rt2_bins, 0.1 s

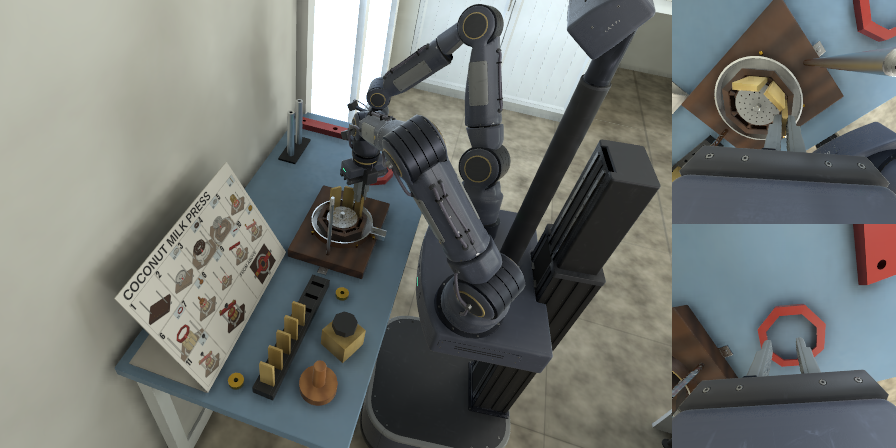R 367 -356 69, 0 0 -100, -39 -92 0, 34. L 366 -109 124, 0 0 -100, -79 -61 0, 7. Base. Camera 303 865 1005, 9 -69 -72, -98 -19 7

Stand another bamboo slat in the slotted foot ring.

0 128 128 128 128 128 128 175 128 128 128 128 129 128 204 128 128 128
